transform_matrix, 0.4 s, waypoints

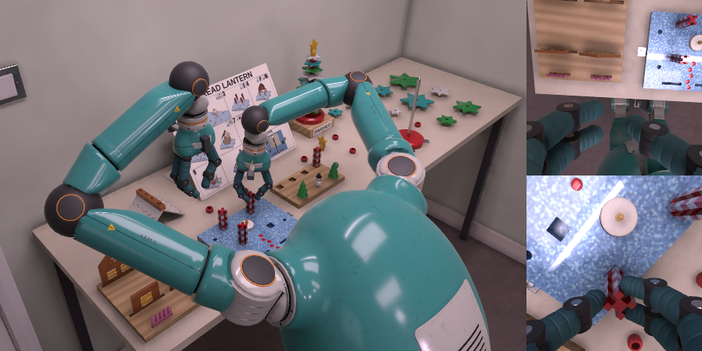R 457 -109 82, 4 3 -100, 72 69 5, 11, tips 0 -15 145, 12 13 147, -12 13 147. L 342 147 306, 0 0 -100, 0 -100 0, 17, tips 0 17 145, 12 -17 147, -12 -17 147. Base. Camera -364 642 937, 59 -57 -58, -69 -72 0
right matrix: -0.692 0.721 0.039 0.457 0.722 0.691 0.030 -0.109 -0.005 0.049 -0.999 0.082; gripper: 0.011; thumb: 0.000 -0.015 0.145; index: 0.012 0.013 0.147; middle: -0.012 0.013 0.147
left matrix: 1.000 0.002 0.001 0.342 0.002 -1.000 -0.001 0.147 0.001 0.001 -1.000 0.306; gripper: 0.017; thumb: 0.000 0.017 0.145; index: 0.012 -0.017 0.147; middle: -0.012 -0.017 0.147
base: 0.000 0.000 0.000

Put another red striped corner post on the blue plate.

right matrix: -0.692 0.721 0.041 0.458 0.722 0.691 0.031 -0.109 -0.006 0.051 -0.999 0.077; thumb: 0.000 -0.017 0.145
left thumb: 0.000 0.018 0.146; index: 0.012 -0.017 0.146; middle: -0.012 -0.017 0.146
